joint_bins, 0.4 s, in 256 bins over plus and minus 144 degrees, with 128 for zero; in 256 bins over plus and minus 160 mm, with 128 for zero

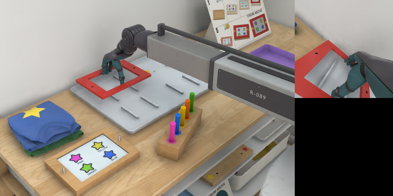R joints 1 86 241 0 -51 -1, 870 2 70, -5 0 -100, 100 0 -5, 89, tips 14 -2 125, 21 102 119, 4 101 123, -12 102 121, -28 101 98. Torso joints 590. Base. Camera -114 811 842, 58 -59 -56, -70 -72 3

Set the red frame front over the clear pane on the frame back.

124 129 89 125 127 133 255 127 133 130 128 128 128 128 130 128 128 129 127 128 128 128 128 128 128 128
